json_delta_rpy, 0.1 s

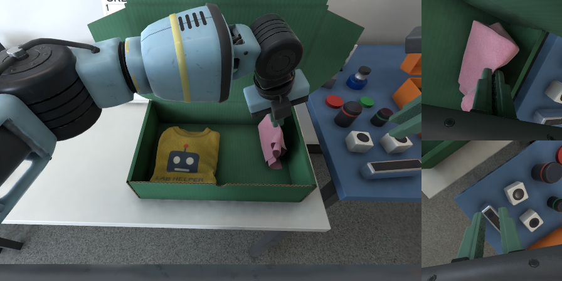R 427 -322 989, 21 1 -98, 92 -35 19, 19. L 521 -156 893, 13 -31 -94, 13 -94 33, 3. Base. Head 0 54. Camera 200 0 1260, 58 0 -81, 0 -100 0

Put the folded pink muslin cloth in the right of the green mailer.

{"left": {"position": {"x": 0.5, "y": 5.6, "z": -4.7}, "rotation": {"roll": -0.4, "pitch": -0.1, "yaw": -0.4}, "grip": 0.00}}
